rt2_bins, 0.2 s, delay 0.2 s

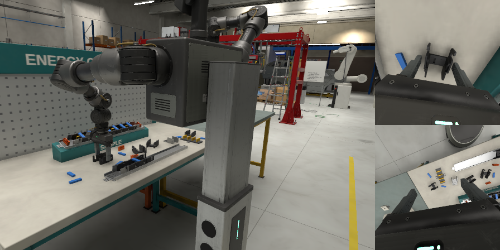R 326 -490 444, 0 0 -100, 0 100 0, 110. L 534 116 29, 0 0 -100, 100 9 0, 76. Base. Camera -505 712 476, 62 -75 -23, -76 -64 4

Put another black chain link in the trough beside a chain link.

0 128 128 128 128 128 128 0 128 128 128 128 128 128 144 128 128 128
